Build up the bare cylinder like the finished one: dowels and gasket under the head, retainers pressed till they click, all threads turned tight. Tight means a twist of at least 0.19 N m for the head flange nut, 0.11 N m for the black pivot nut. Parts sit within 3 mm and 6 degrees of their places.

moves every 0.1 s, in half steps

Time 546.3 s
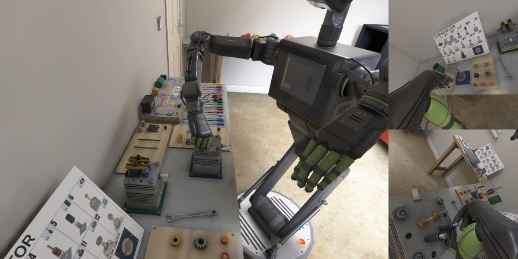C534 R510633416486598489545497411001t518535606i518559609m507544571r490540563l479539557e510559512 L565577334500600501591500542096t515512623i521394624m504394625r487393622l472396602e644575323

R500500504500514500500t505529478i508471475m500500497r500500497l501500498
R498500502500522500500i507470474m500500497r500500497l500500498
R498500502500526500500m500500497r500500497l500500498
R496500502500528502500
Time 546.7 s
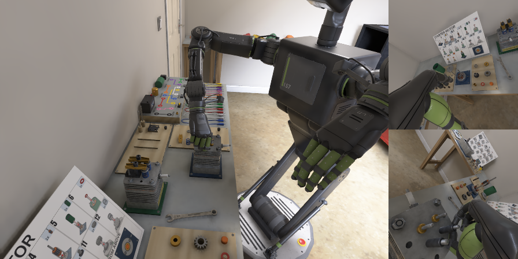C534 R510633416484598492531497405001t517536606i519559609m507544568r491540559l479539554e510555512 L565577334500600501591500542096t515512623i521394624m504394625r487393622l472396602e644576323

R494500502500528500500m500500497r500501497l500501498e502474492
R494500502500524500500e500496500
Rt506528477m500500497l500501498
R492500502500506500500
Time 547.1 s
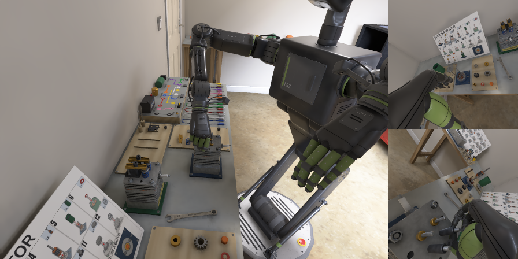C534 R510633416483598494519497402001t516536606i519559609m507544564r491541557l479540552e510552511 L565577334500600501591500542096t515512623i521394624m504394625r487393622l472396602e644575323

Rm500501498r499501499l500501499
hold
R492500502500504502500
R490500502500510502500r500502499l500501500
